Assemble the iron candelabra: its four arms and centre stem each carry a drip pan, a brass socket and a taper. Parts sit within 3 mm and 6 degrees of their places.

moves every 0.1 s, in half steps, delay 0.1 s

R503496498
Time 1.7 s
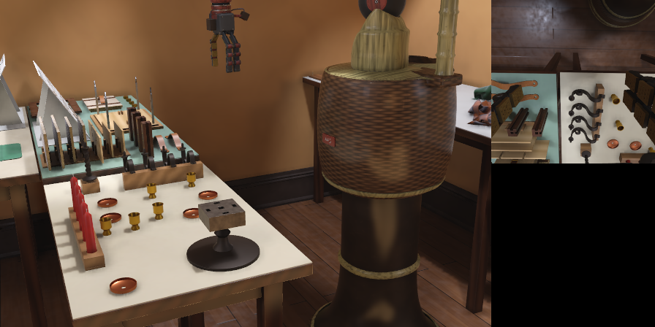C519 R484575708501600500544500410132e549431675

B503500500
B509501500
B518501500
R498498497 B526502500
B533502500
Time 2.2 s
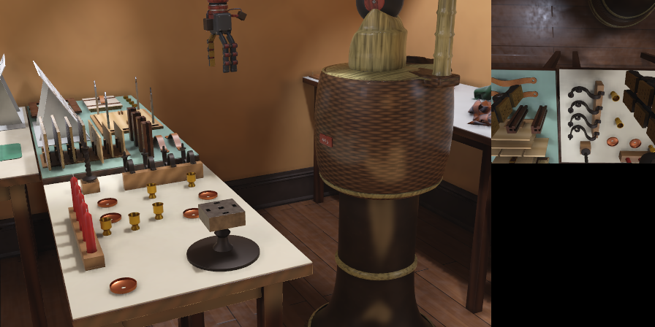C519 R480575705500600500544500410132e545431673

B538502500
B540502500
B538502500
B535502500
B529502500
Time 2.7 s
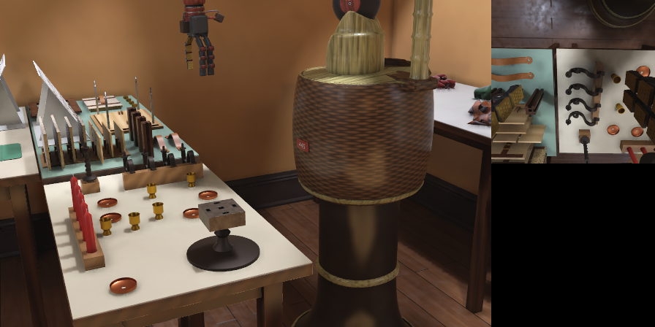C519 R463575696501600500544500410132e529431664

B522502500
B512501500
R506496501
hold
hold
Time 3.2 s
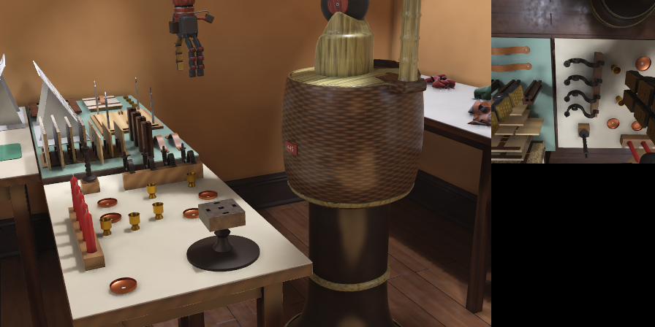C519 R457575692501600500544500410132e522431660

hold
hold
hold
hold
hold
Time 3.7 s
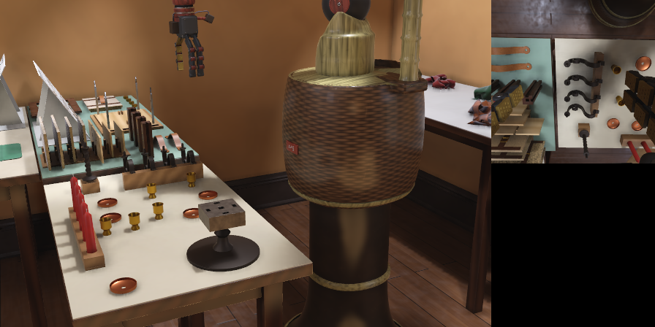C519 R457575692501600500544500410132e521431660

R499496496500506500500
R492496488500512500460
R479502480500522500460
R471510471500532500460
R466520468501538497500
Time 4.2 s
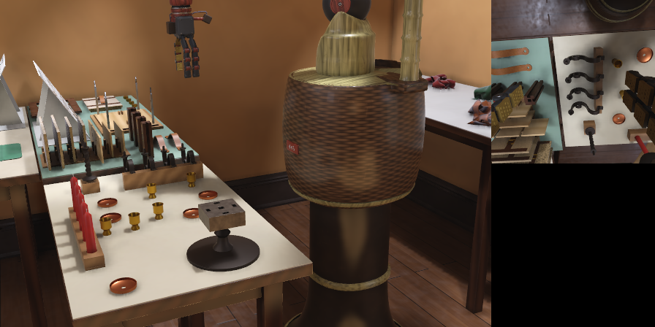C519 R454576690501600500533500406131e520431659

R465526466502540499460
R465532466500540500460
R465534466500540500460
R466538465500540500460
R465540466500540500460
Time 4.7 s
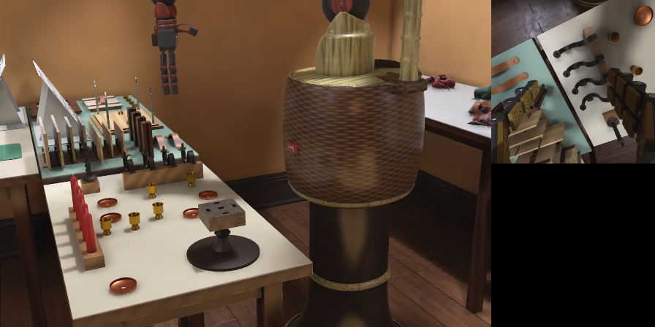C519 R444584682503600500497500400092e510437657

R464542464498540501460
R465542466498540501460
R465544466498540501465
R465546466499540498500
R464546464500540500500
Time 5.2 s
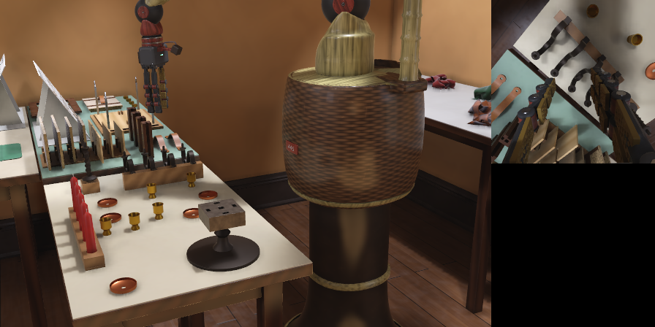C519 R434596673504600499462500408046e498447656

R464546464498542501500
R464546464498542501500
R465544466498540501500
R465544466498540501500
R465544466498540501500
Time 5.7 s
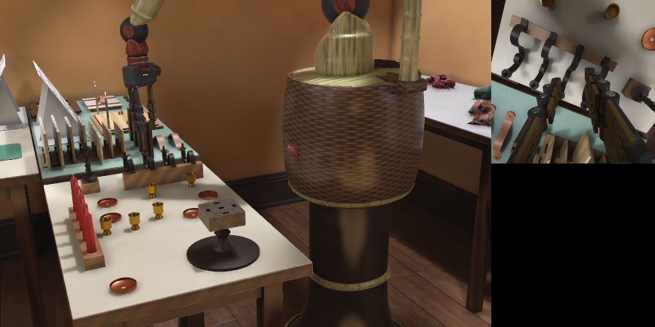C519 R424609664504600497431501427034e487458653

R465544466498540501500
R465542466498540501500
R470534470498536501500
R476524475498530501500
R484512484498520501500
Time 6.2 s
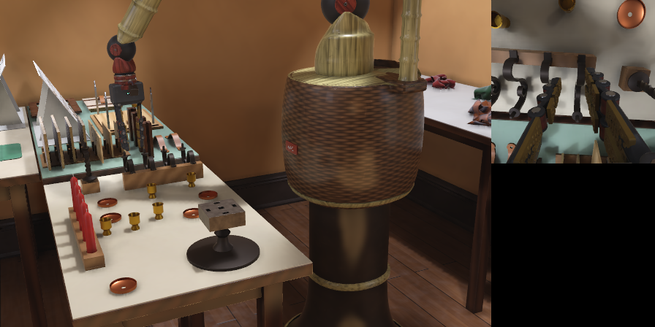C519 R414620656504600495411501455034e479469650

R490504490498512501500
hold
R501496497501502502500
hold
hold
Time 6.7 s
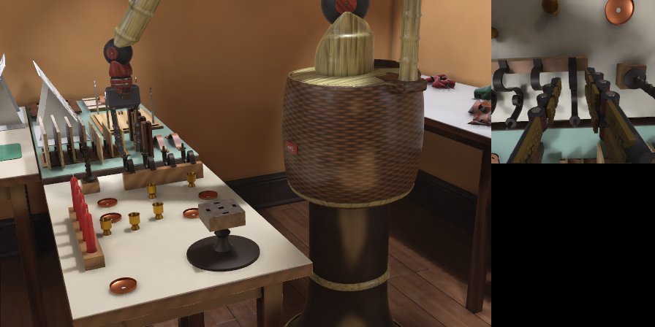C519 R412622654503600494408500462034e477472649

hold
hold
R504494499
hold
R504494499
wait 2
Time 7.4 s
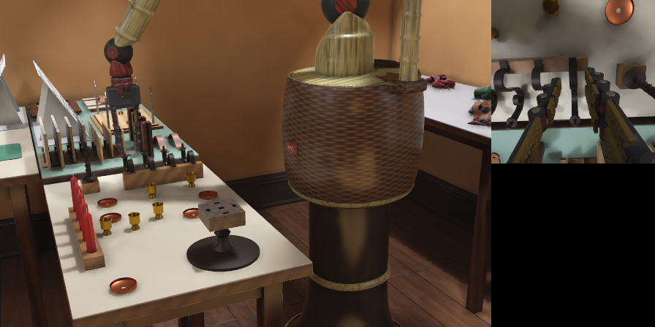C519 R412621654503600494408500462034e477472649

R501506502
R502518503
R502538503
R501548502500500500500
R503548501
R503536501500500500466
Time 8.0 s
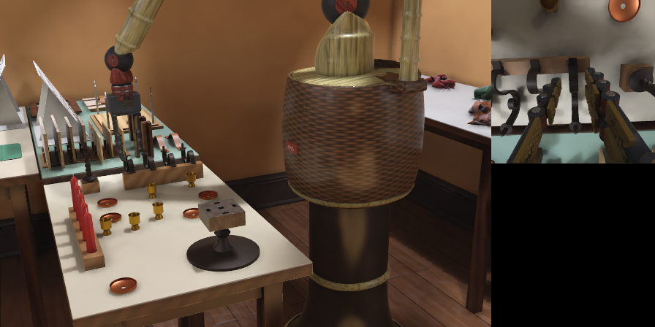C519 R412629655503600494408501462034e475477649

R503524501
R504514499
R503506498
hold
hold
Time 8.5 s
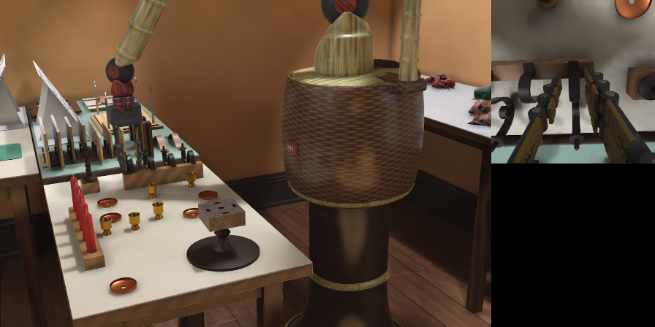C519 R412636655503600494408501462031e473482650

hold
hold
hold
hold
hold
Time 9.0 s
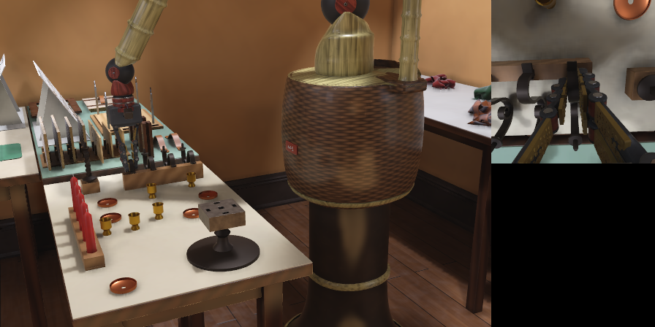C519 R412636655503600494408500462013e473483650

R504482499
R504466499
R504446499
R507442496502498499500
R518442476502490499500
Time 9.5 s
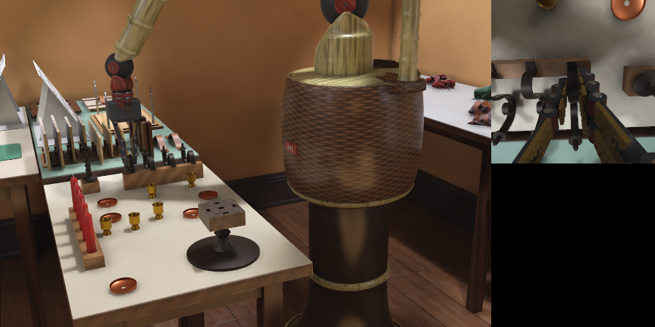C519 R412631655503600494407500462013e474478649

R528450452501482502500
R540458424501472502500
R551464408500466500500
R555466400500464500500
R555470400500464500500
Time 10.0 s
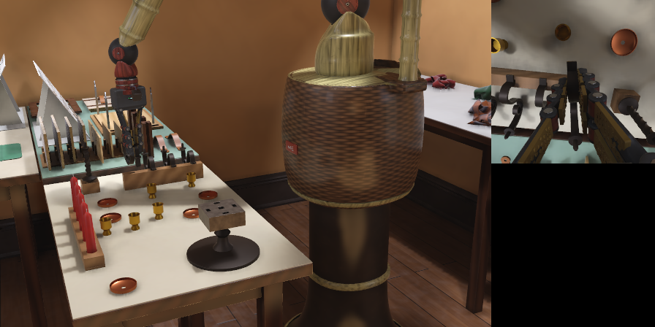C519 R419620641503600495416500446013e481466640

R557472399500462500500
R555474400500462500500
R557476399500462500500
R557478399498462501500
R556480397499462503500
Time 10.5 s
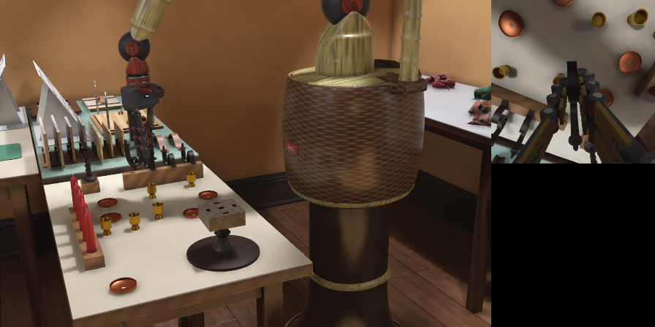C519 R433614616504600497438500421013e489457625

R559480397498462501500
R559482397500462500500
R557482399498462501500
R556484397498462501500
R556486397498462501500
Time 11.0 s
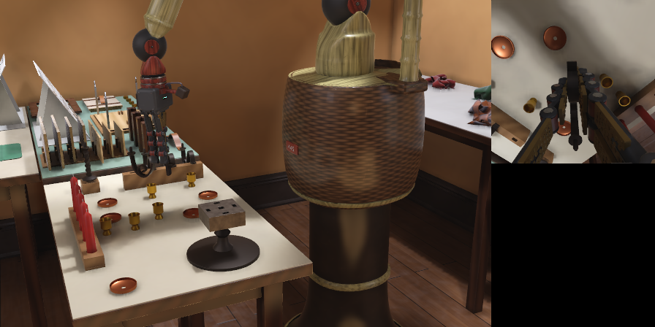C519 R447610590503600499468500405013e498452609

R556486397498462501500
R556486397498462501500
R557488399497462499500
R555492400497462499500
R552494399496462501500
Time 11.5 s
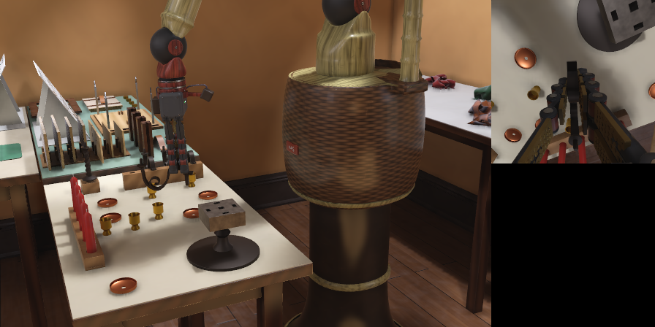C519 R462607563502600500501500400013e508450594

R552496402497462502500
R548498414497466502500
R539500430497474499500
R525502452497482499500
R515502473497490499500
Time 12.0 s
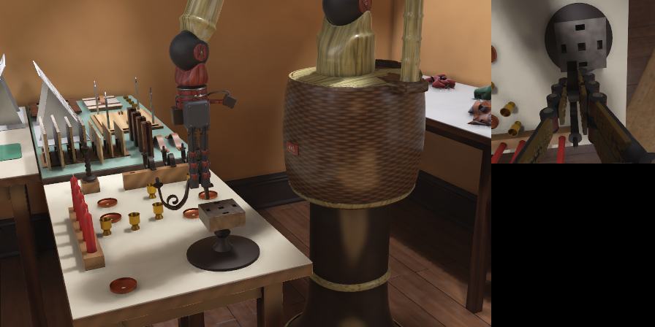C519 R474608540502600500532499405013e515452582

R507500488
R502496499498498501500
hold
hold
hold
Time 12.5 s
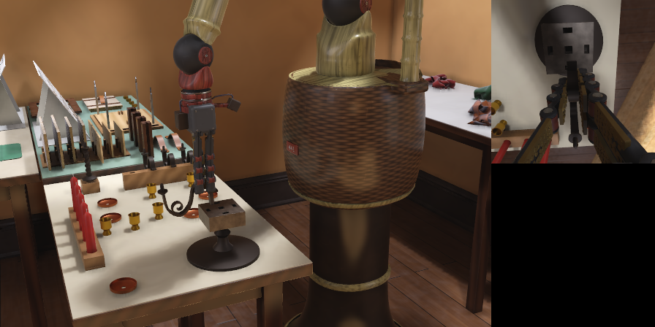C519 R476609536502600499537498407013e516453579

hold
R499496503
R498496504
hold
hold
hold
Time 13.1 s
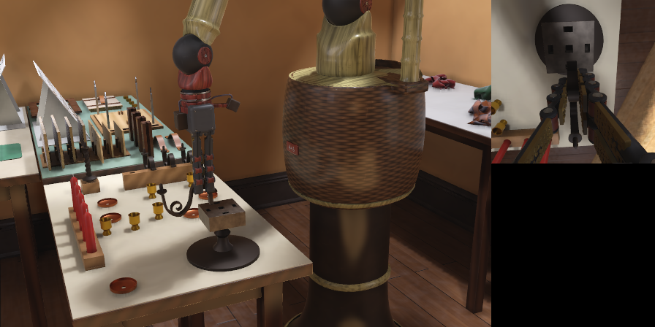C519 R475609536502600499536498407013e516453579

R498500504498502504500
R494506506497502507500
R494512506
R498512504
R499512503
R501510504
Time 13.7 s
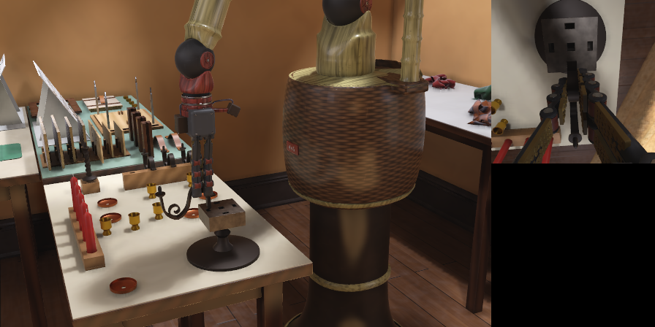C519 R474612536499600498536498407013e515454579

R502504503
hold
hold
R503496505500500500500
hold
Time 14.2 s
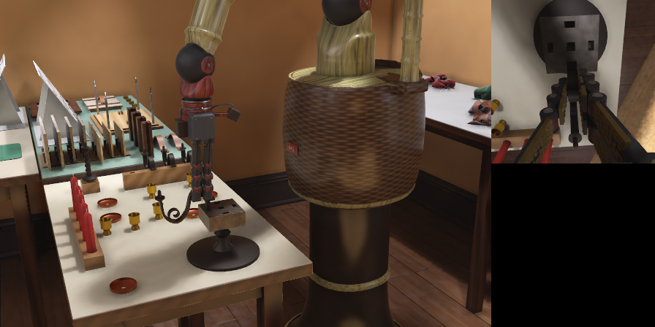C519 R474613536498600498536498407013e515455578

hold
R502502503
R502510503
R502520503
R503522505
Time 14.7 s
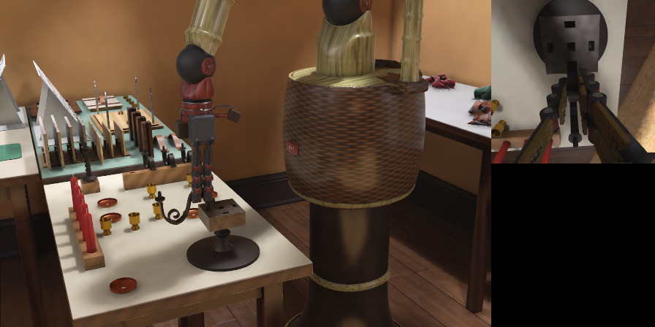C519 R474615536498600498536498407013e514456578

R503518505
R503510505
hold
hold
hold
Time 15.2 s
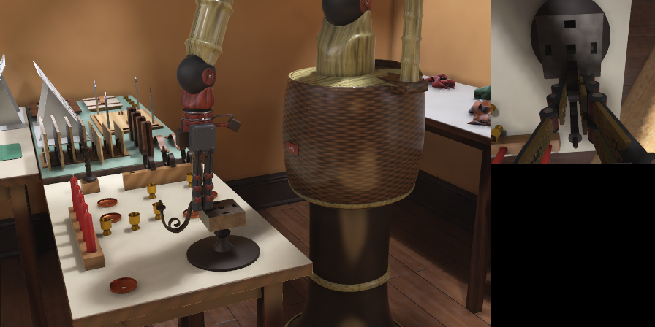C519 R474619536498600497536498407013e513459576

R502498503502500499512
hold
hold
hold
hold
hold
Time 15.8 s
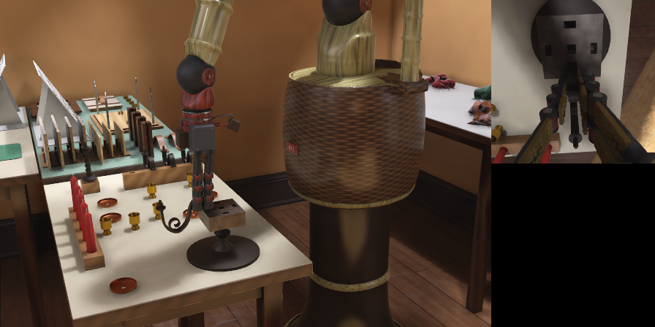C519 R474619537498600498536499407015e513460576

R501494502
hold
hold
hold
R499482503
R499466503
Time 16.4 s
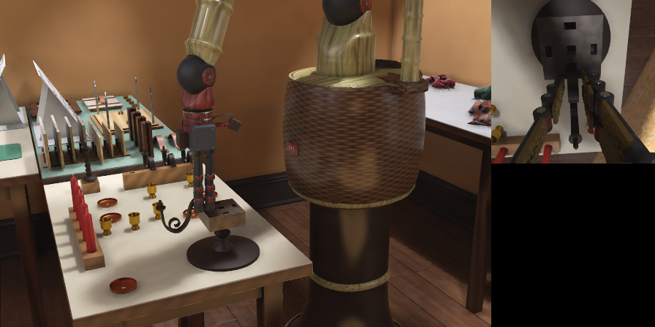C519 R474619536498600498536499407025e513460576

R501446502
R503438508
R493446522500494500500
R484462544500484500509
R473480574500474500500
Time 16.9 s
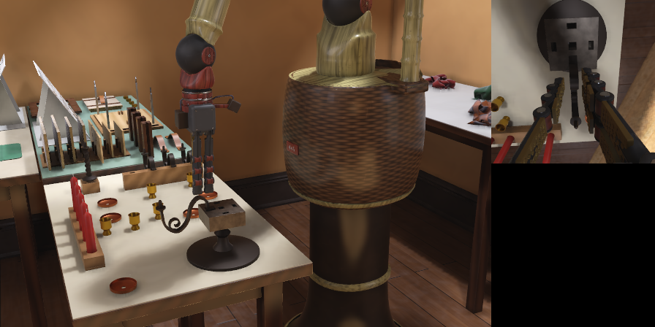C519 R474608538498600498537499407025e517451581

R461488596500466500500
R459496610500462500500
R457500611500460500500
R460506612501458502500
R459506610501460502500
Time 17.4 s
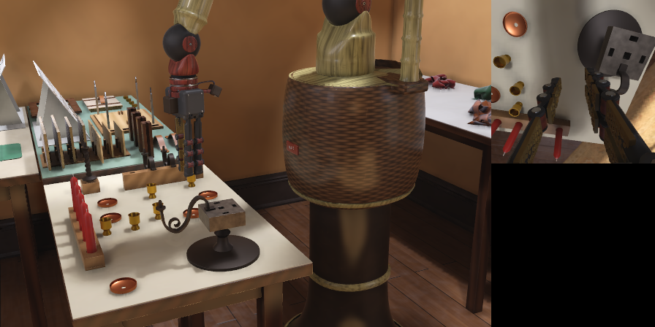C519 R465606561499600497562498422034e511448595

R460508612501460502500
R460510612501460502500
R460512612501460502500
R458512613499460503500
R458514613499460503500
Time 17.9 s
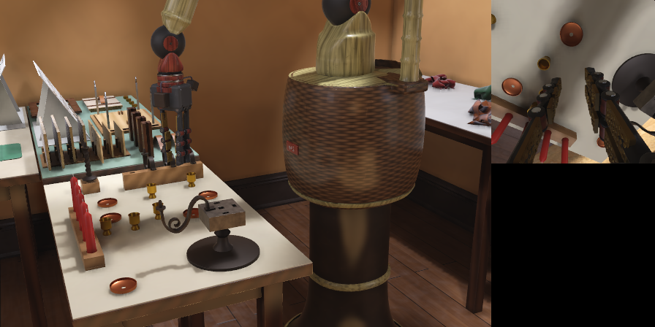C519 R454609589500600496586498449034e503449610

R460516612501460502500
R459516610501460502500
R459518610501460502500
R459518610502460503500
R460520609502460503500
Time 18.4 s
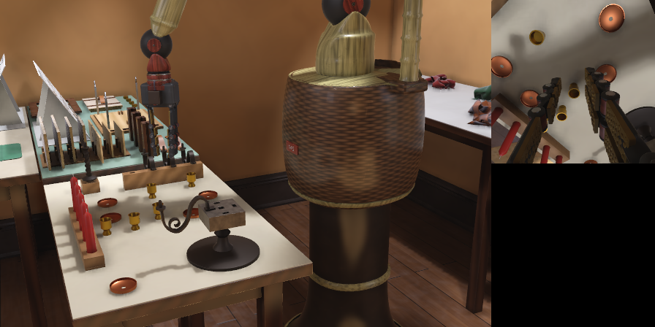C519 R444613617501600494598498482034e495453627

R460520609501460502500
R459522607501460502500
R458524606501462502500
R462526601501464502500
R468524589501468502500
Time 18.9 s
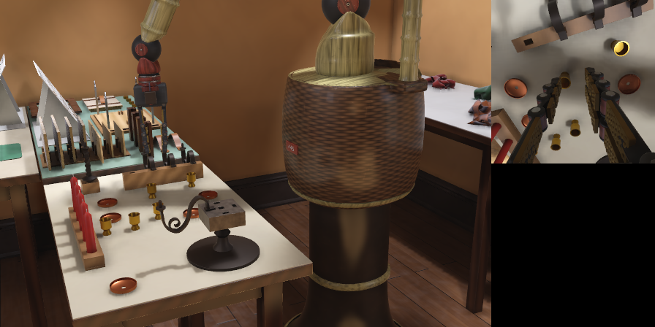C519 R433619644503600494599499517034e488462643

R474522573501472502500
R482514548501480502500
R489508529501488502500
R496502512
hold
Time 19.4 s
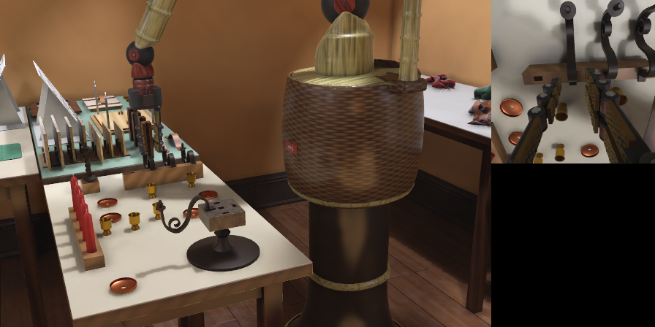C519 R427624661504600493593499538034e484469653

hold
hold
hold
R503498498
R505498497
